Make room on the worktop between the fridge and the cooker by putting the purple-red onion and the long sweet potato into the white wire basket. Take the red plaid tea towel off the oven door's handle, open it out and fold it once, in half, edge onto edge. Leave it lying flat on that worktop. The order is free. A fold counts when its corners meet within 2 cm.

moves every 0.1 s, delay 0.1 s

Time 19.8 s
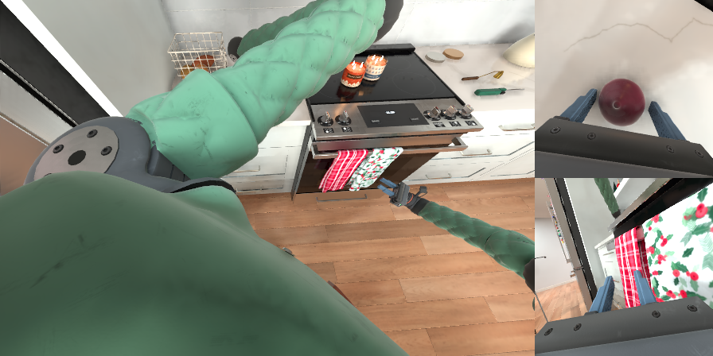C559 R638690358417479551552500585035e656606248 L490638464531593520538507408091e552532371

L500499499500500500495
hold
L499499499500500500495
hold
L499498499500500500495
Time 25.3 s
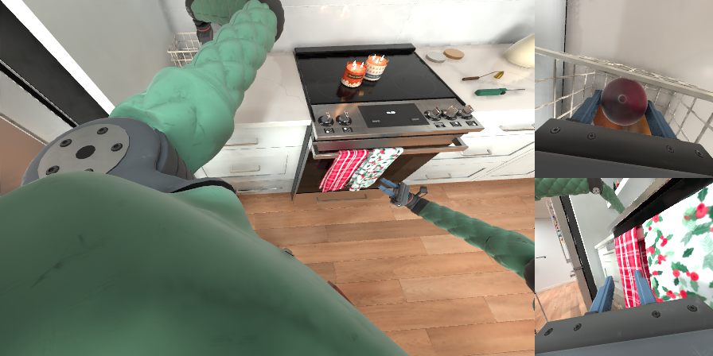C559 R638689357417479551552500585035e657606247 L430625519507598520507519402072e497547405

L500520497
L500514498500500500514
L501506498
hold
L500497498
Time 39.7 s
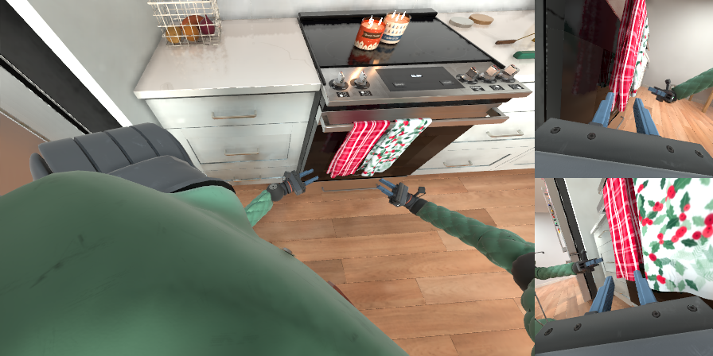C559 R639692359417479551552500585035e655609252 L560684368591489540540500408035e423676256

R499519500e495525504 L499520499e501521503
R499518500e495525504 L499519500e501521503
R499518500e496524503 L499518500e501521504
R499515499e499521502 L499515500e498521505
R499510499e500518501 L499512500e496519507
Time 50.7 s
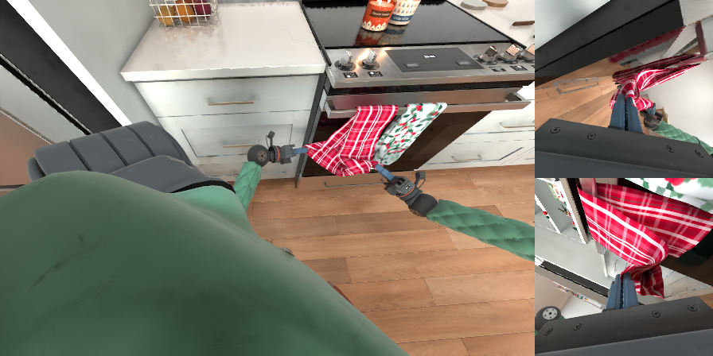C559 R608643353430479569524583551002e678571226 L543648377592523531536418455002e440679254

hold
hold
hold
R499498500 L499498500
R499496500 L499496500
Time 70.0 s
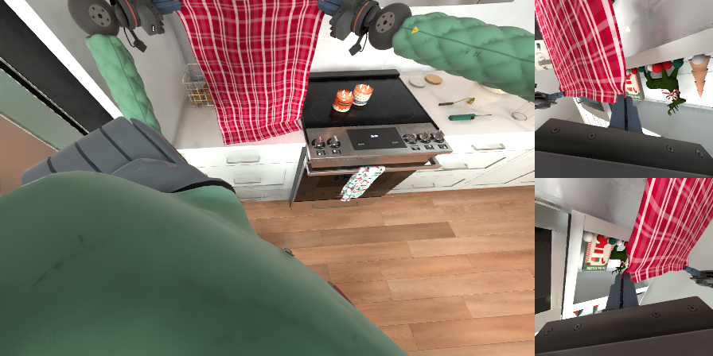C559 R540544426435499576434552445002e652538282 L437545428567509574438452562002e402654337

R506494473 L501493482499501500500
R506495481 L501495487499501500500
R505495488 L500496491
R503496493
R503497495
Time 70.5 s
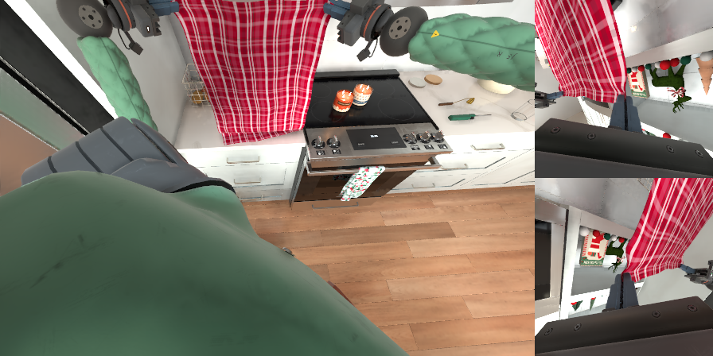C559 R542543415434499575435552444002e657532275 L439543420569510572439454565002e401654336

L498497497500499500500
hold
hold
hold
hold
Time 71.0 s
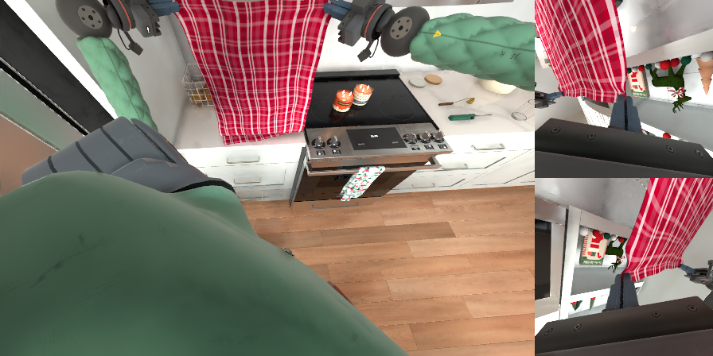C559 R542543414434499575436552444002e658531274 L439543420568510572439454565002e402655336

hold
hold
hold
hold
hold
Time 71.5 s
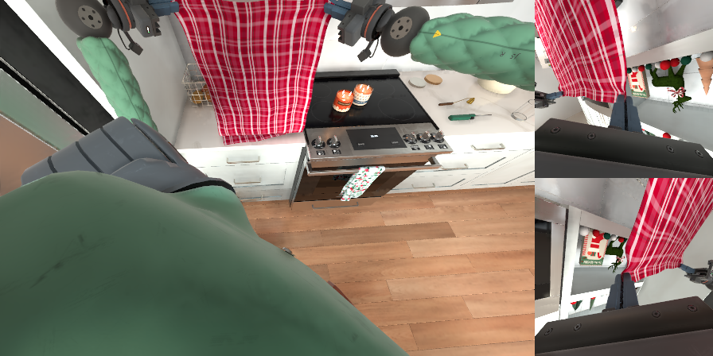C559 R542543414434499575436552444002e658531274 L439543420569510572439454565002e402655336

hold
hold
hold
hold
hold
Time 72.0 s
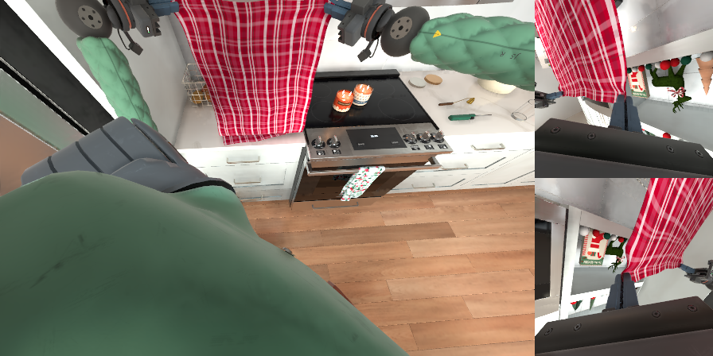C559 R542543414434499575436552444002e658531274 L439543420569510572439454565002e402655336

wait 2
R503494496 L498493495500500500500
R504489494501500499500 L499488492501501499500
R504481491501498499500 L500480486502502498500
R505474489501497500500 L501473481503504498500
R507467487502496500500 L502467476504505497500
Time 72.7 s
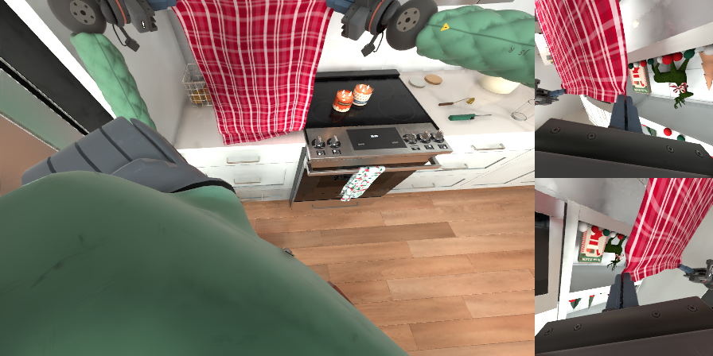C559 R542538412432499574437553443002e659532273 L439538416571508570440454566002e401653338

R507465486503496499500 L503465474504506497500
R507467485503496499500 L503466473503507497500
R505471483502496500500 L502470474503507497500
R505479480502497500500e503521497 L502479474503507497500
R505486478502497500500e505517493 L502486474503507498500
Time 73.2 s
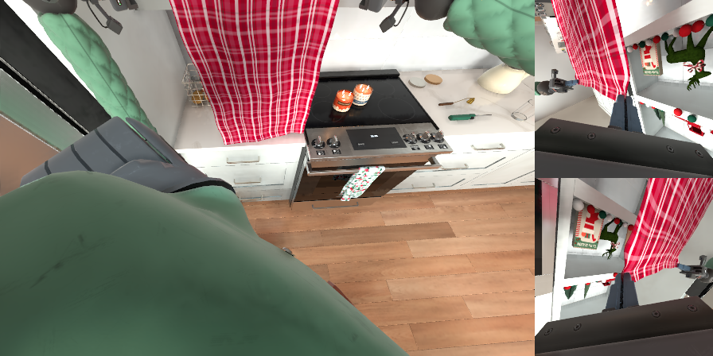C559 R544522406427497568442555440002e661544270 L441523404579500561446453570002e399646347

R505496478e504519493 L502495477503506499500
R504506480e504521493 L502505480503506499500e514513495
R504518486e502523496 L501518486503504498500e523525487
R503529492 L500529492504502497500e533534476
R501535497500501499500 L500536497504500496500e542537466
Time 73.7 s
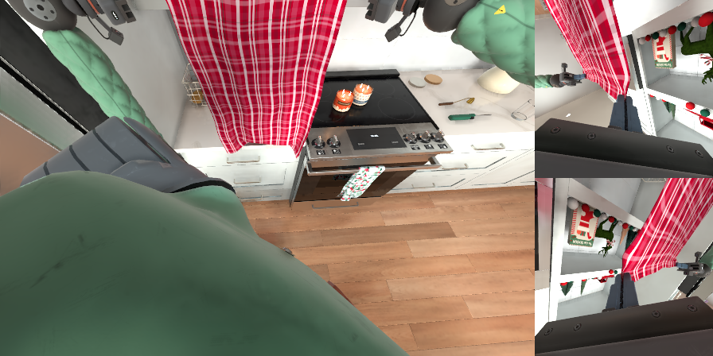C559 R545527398425496566443555439002e665549265 L442527396584493554451451572002e405651345

R501542499500502499500 L500542500504498496500e548539461
R501545499500503500500 L499544500504498495500e551537458
R501543500501503500500 L499542500504498495500e551531459
R500539504501503499500 L498539505504498496500e546524465
R500533510500503499500 L498533511504498497500e537516475
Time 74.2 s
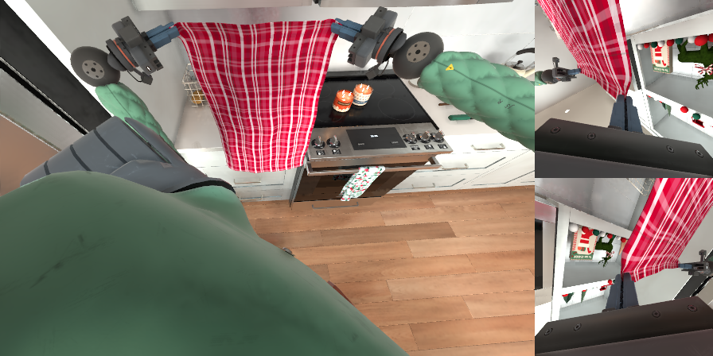C559 R545550399427496569441555441002e664562264 L442551397582482555444450566002e430671324

R498523522499504500500 L497523522502497498500e524507490
R498513533499505500500 L496513532500496500500e511500506
R498505541499506500500 L495505540499495502500e501494518
R498501546499506500500 L494500545499495502500
R498497548499506501500 L495497546499495503500
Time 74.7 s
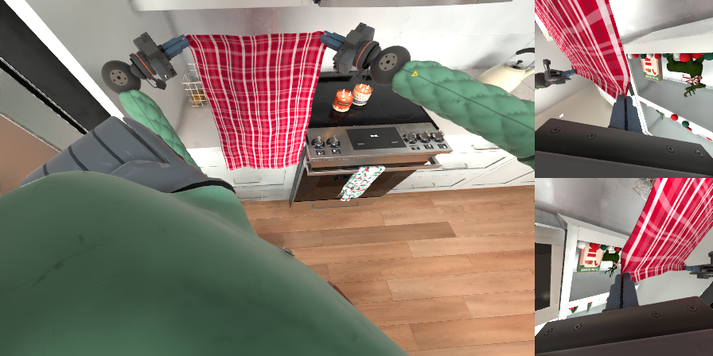C559 R543560417433497574437554444002e658564273 L441561414578481560440450562002e440674321

R499497547499506501500 L496496545499494503500
R500496546499507500500 L496496544499494502500
R500496546498507501500 L496495545498494502500e497487528
R500496546498506501500 L495496545498494503500e497486528
R500497547499506500500 L495496545498494503500
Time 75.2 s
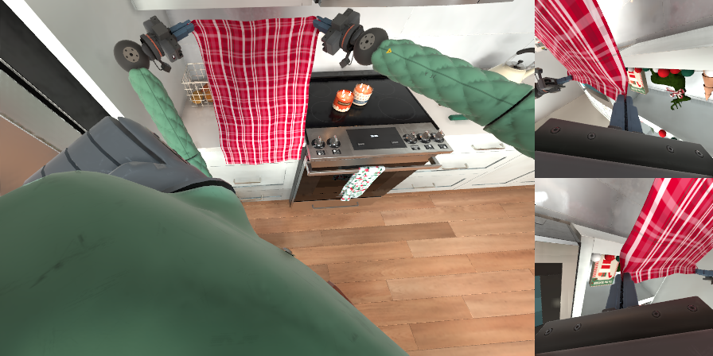C559 R542560443440499580431550449002e644559290 L439561439573486567437449558002e437667333

R499497548499507500500 L495496546499494502500
R499496547499507501500 L495497545499494502500
R499496547500507501500 L495495545498494503500
R500497545500507501500 L495495544498494503500
R501496541499506501500 L495495540499495502500
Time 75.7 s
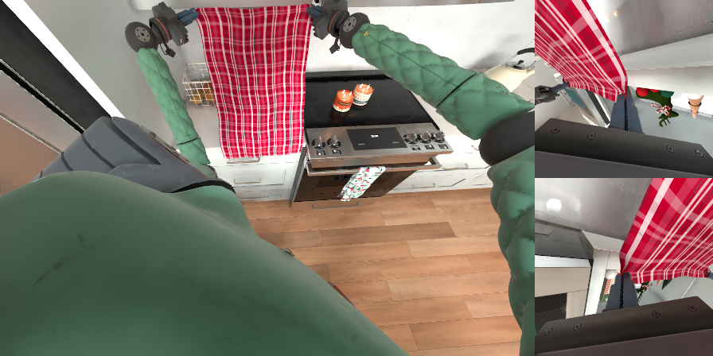C559 R540560471448499585425548455002e624563305 L438561465567492574434447554002e434660346

R502496534499505500500 L495496533499496501500
R502496523500504500500 L497495523499496501500
R503498512500504500500 L497496513
R504506503501503499500 L498504504500498502500
R504515498501502497500 L498516500501499503500
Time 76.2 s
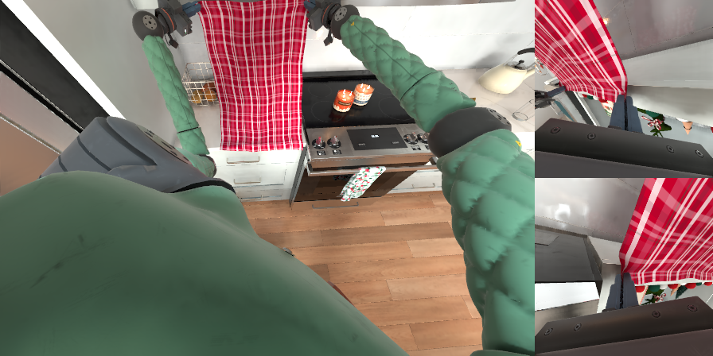C559 R540561485453501588422547458002e606568314 L437561479563495577433447552002e433654354

R504529498500501495500 L498530500501499505500
R504537499500501494500 L497539501501499506500
R503535499500501494500 L496535501501499505500
R503524499500501495500 L497525500501499504500
R504510497 L498510498
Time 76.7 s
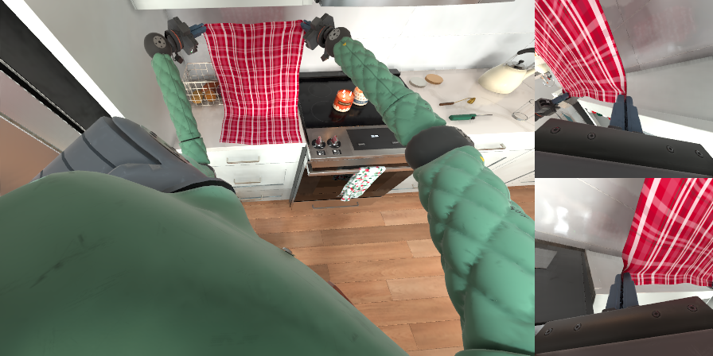C559 R540579487453505588427553458002e600580315 L437579481563500578437441551002e432659346

R505501496
hold
hold
hold
hold
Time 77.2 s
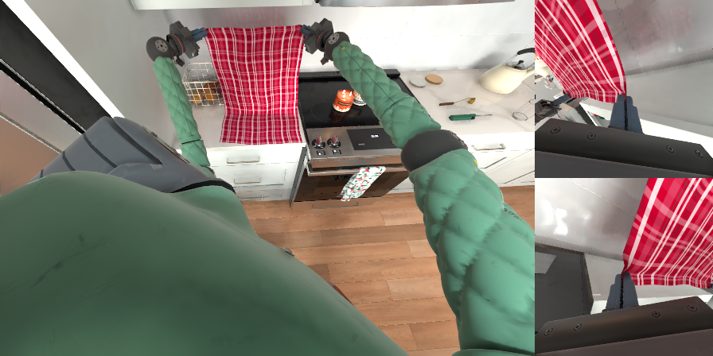C559 R540581487453506588427554457002e599582315 L437581481563500578438440550002e432660344

hold
hold
R504494496
hold
L498496498500500500500
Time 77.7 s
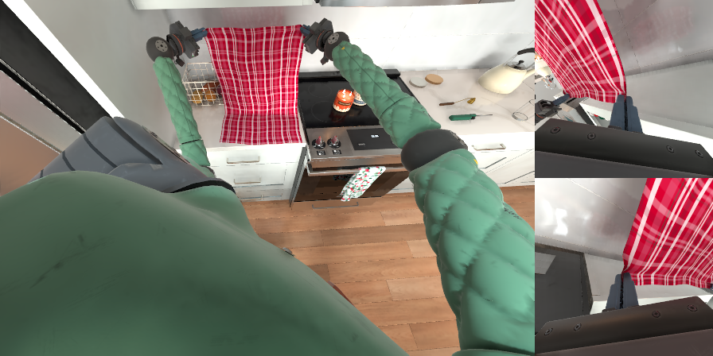C559 R540581487453506588427554457002e599582315 L437582481563500578438440550002e432660344

hold
hold
hold
hold
hold
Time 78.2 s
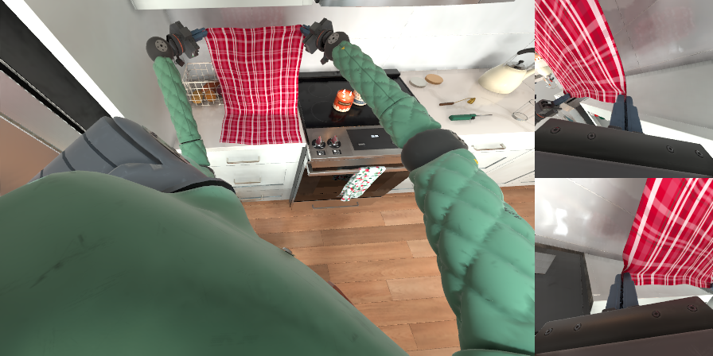C559 R540581487453506588427554457002e599582315 L437582481563501577438440551002e432660344

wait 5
R504498497501501498500 L497499498500500501500
R504503497501501495500 L497503500500500503500
R505510498500500492500 L497509503500502506500
R505516499500500489500 L497516506500504508500
R504523499499499486500 L496522508500505510500
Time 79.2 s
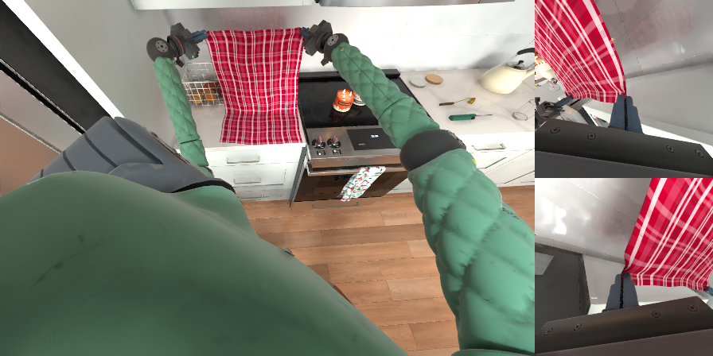C559 R540585487452508587431558457002e598583315 L437585482565504576442437552002e430660344

R505527500499498484500 L496526509500506512500
R506528500499497483500 L497526509500506513500
R505529499499497483500 L497526509500506512500
R506529495500496483500 L496527505500507512500
R507530490500494484500 L497528498501508513500
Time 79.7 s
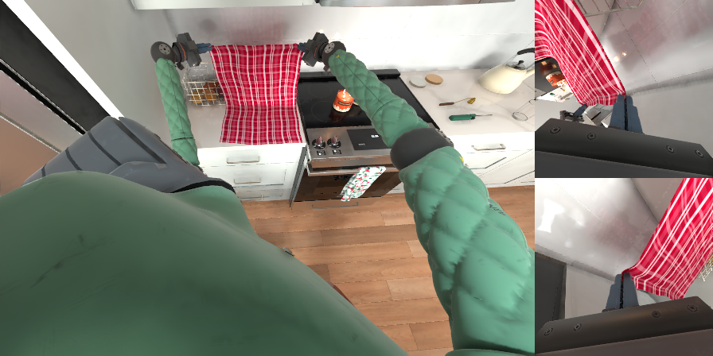C559 R540601489451523584452573452002e593583317 L437600488571518568463428558002e420656345

R507531483500491486500 L498529488501508513500
R507532476500489487500 L498531478501508513500
R508532469500488489500 L499532470501509512500e487504483
R508533465500486490500 L500534465501510512500
R508534464500485490500 L500534464502510512500
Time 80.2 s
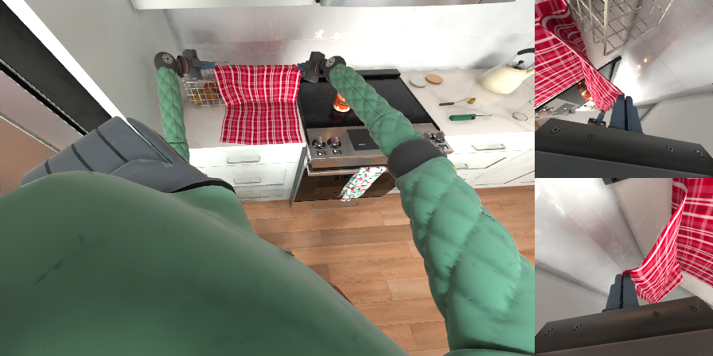C559 R540620480443536574480581445002e596591313 L437619481576533556490421561002e411657337

R507535464501485489500 L500536464502510512500
R506534465502485490500 L500535465502511512500
R506534466502484490500 L500535465502511512500
R506536465502484490500 L500536464502511512500
R505534464502484491500 L501535463502512512500
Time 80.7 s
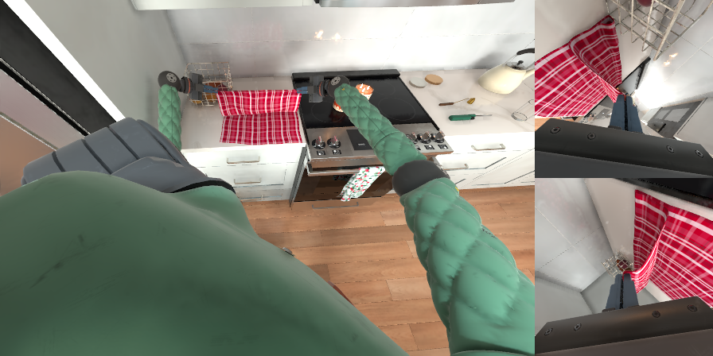C559 R541640462431546556511583445002e602602306 L438640463577548543518420557002e403661322

R505535463502484491500 L501535463502512512500
R506533465503484491500 L502533465503512511500
R505531468503485492500 L502531467502512510500
R504527473503487493500 L501527472502510509500
R503517481502490494500 L500518481502507506500
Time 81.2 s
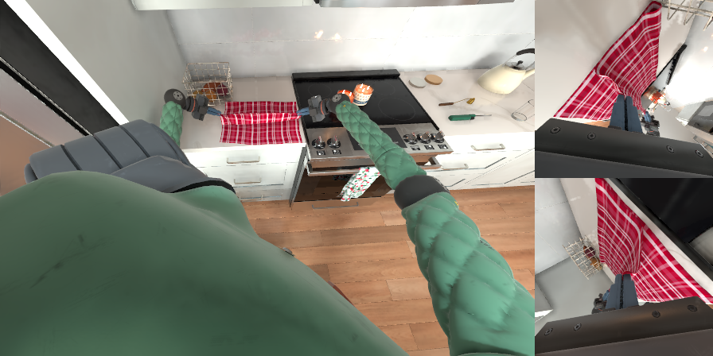C559 R542660445425554537537582456002e606610300 L440660445574561529546424546002e395662307

R503510487501494496500 L500510488501504504500
R503504492501497498500 L500504493500502502500
hold
hold
hold
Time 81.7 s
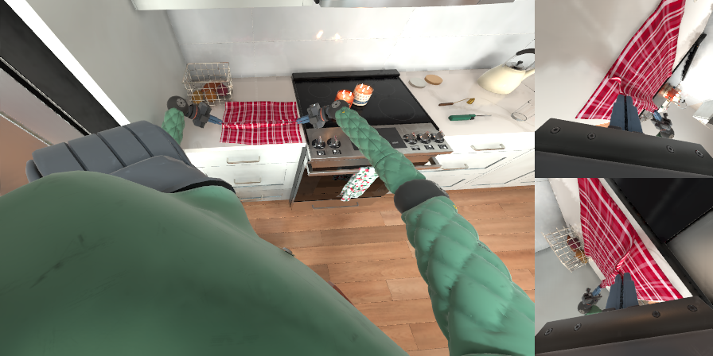C559 R542666439424558531546580462002e607612299 L440667439572565525553426541002e393662302

hold
hold
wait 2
R503499495500499498500 L500498496500501502500
R503502490500497496500 L500501492500502503500
R504507483499493493500 L500506485501504505500
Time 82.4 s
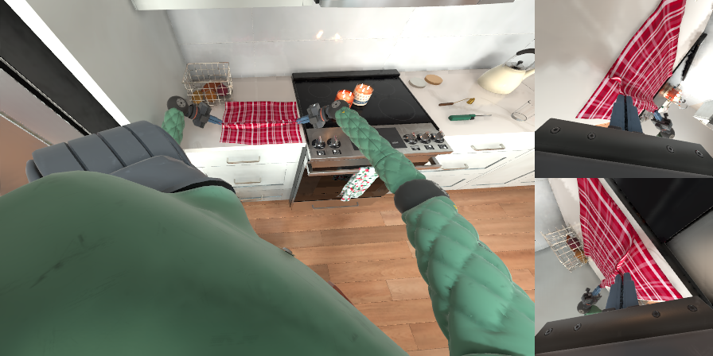C559 R542666439425558530547580462002e607612298 L440667438571566524554427541002e392662302

R504511475498490490500 L501511478501506507500
R505513470499488487500 L502513473501507508500
R506513468499487487500 L502513472501508508500
R505510472499489489500e505489504 L501510475501507507500e492497492
R505507477499491491500 L501507479500505506500e494498495
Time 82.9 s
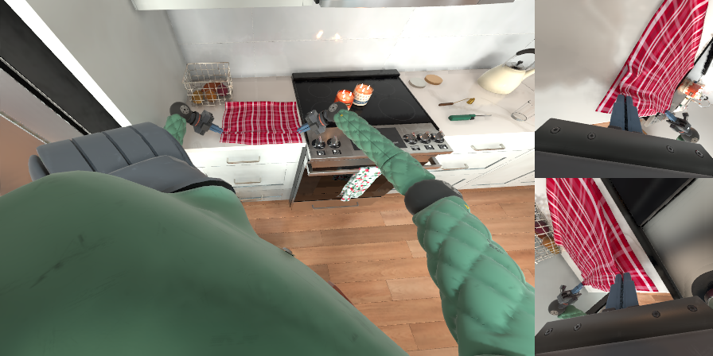C559 R543673427432571516566569471002e613609297 L441674427565574518566433534002e387660295

R504503485500494494500 L501503485500504504500
R503500490500496496500 L500500491500502503500
hold
hold
hold
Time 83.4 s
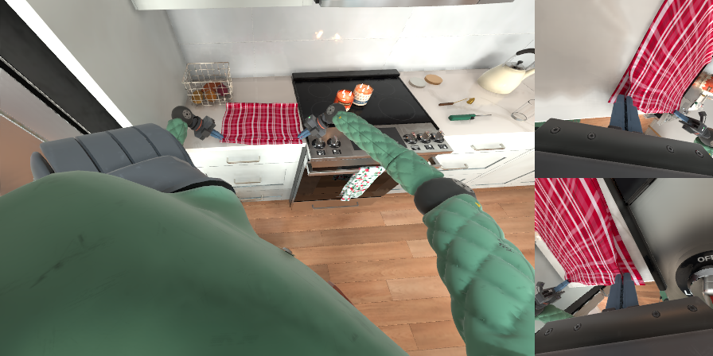C559 R544676420438578509575562477002e616606296 L441676421561578515572437530002e385660290

R502497498501500499514 L500497499500501500514
hold
hold
L500496499
hold
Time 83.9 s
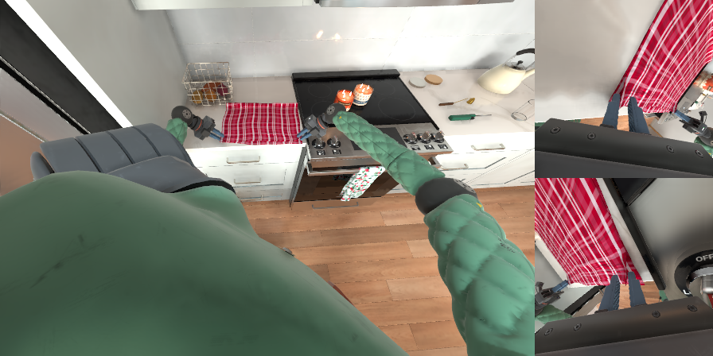C559 R544676420438578509575562477016e617606296 L441676421561578514572437529016e385659291

R501497498500500500500 L499497498
R502496496 L499496496
R504493493 L497493493
R507490490 L496489490
R508485487 L496485487
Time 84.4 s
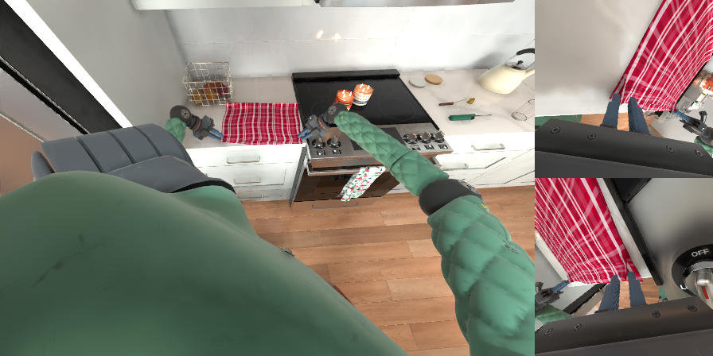C559 R545674418438578509575562477016e619606295 L440674419561578515572437529016e384659289

R507481485 L497482484
R508477484500500501500 L500478483
R505474483 L506474483500499499500
R504470482500500502500 L510470482500499498500
R503466481 L513466481
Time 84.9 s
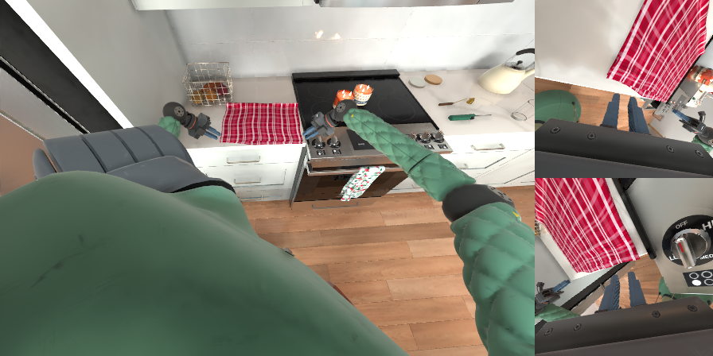C559 R549663410438578509574563477016e629602289 L441663411562577515572437530016e381658285

R502467481499501502500 L514467482500500498500
R501470483499501502500 L513470485501499498500
R501477487500500502500 L510478488e505503505
R501484491 L506484492500500499500
R500492495 L503491496
